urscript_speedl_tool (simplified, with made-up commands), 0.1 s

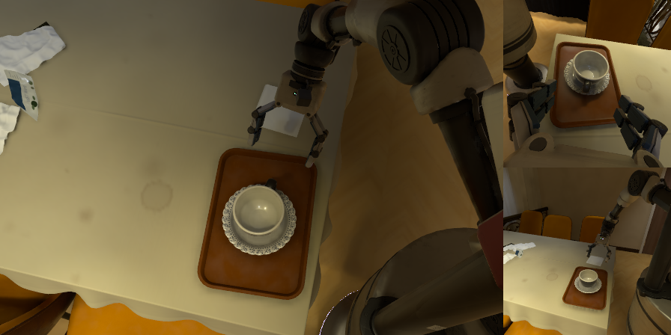R 41 930 432, -28 71 -65, -92 -1 39, 112. Camera 1813, -2 92 39, 100 2 0

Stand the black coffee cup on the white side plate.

speedl(in_tool([0.084, -0.002, -0.102, 0.00, 0.00, 0.00]), a=5)
rq_move(0)
